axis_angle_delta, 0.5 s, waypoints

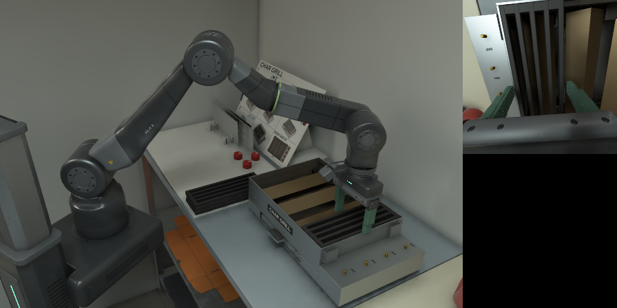R 314 -611 991, 0 0 -100, 50 87 0, 87. Base. Camera -492 -814 1603, 72 49 -48, 55 -83 -2

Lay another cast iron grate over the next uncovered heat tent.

position: 0.0 1.2 2.1; rotation: 0.99 0.08 -0.07 0.2; gripper: 9.0
base: 0.0 0.0 0.0
